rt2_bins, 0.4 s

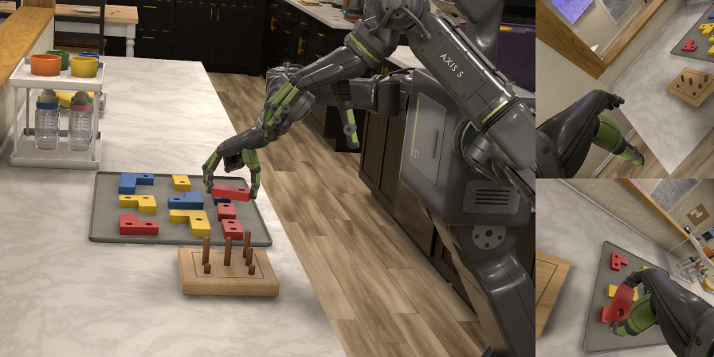R 445 -136 1031, 1 -1 -100, 93 -36 1, 73, tips 15 3 125, 24 91 125, 6 91 125, -10 43 56, -22 42 51. L 403 347 1265, 0 0 -100, -96 29 0, 96, tips 15 12 123, 21 -106 124, 4 -106 125, -13 -107 122, -28 -104 102. Base. Camera 687 1575 1555, -17 -95 -28, -98 15 9

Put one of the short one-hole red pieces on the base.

0 131 214 128 128 128 176 101 128 128 128 128 128 128 128 128 128 128 128 128 128 128 128 128 129 128 128 128 128 0 128 128 128 128 128 128 128 128 128 128 128 128 128 128 128 128 128 128
